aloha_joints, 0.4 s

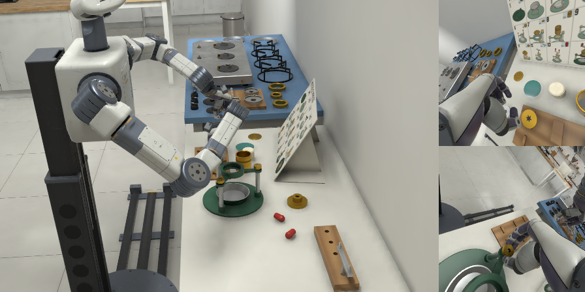R joints 46 10 -60 92 76 -85 -56, 407 85 148, 1 0 -100, -52 85 0, 19, tips 15 27 124, 23 63 125, 6 60 125, -10 43 56, -22 42 51. L joints 49 72 -72 128 32 -90 105, 441 355 172, 0 0 -100, -70 -72 0, 12, tips 17 -28 107, 17 -66 108, 7 -44 74, -10 -40 66, -21 -39 59. Torso joints 739. Base. Camera 390 -1559 1047, 1 89 -47, 100 -4 -4
[0.857, 1.255, -1.252, 2.240, 0.551, -1.574, 1.825, 0.12, 0.017, -0.028, 0.107, 0.017, -0.066, 0.108, 0.007, -0.044, 0.074, -0.010, -0.040, 0.066, -0.021, -0.039, 0.059, 0.797, 0.179, -1.048, 1.599, 1.326, -1.477, -0.974, 0.20, 0.015, 0.027, 0.124, 0.023, 0.063, 0.125, 0.006, 0.060, 0.125, -0.010, 0.043, 0.056, -0.022, 0.042, 0.051, 0.739, 0.000, 0.000, 0.000]

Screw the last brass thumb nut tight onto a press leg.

[0.857, 1.254, -1.252, 2.242, 0.550, -1.576, 1.826, 0.12, 0.017, -0.028, 0.107, 0.018, -0.066, 0.108, 0.007, -0.044, 0.074, -0.010, -0.040, 0.066, -0.021, -0.039, 0.059, 0.775, 0.218, -1.043, 1.670, 1.332, -1.486, -0.943, 0.32, 0.015, 0.022, 0.124, 0.024, 0.068, 0.125, 0.006, 0.065, 0.125, -0.010, 0.043, 0.056, -0.021, 0.042, 0.051, 0.739, 0.000, 0.000, 0.000]
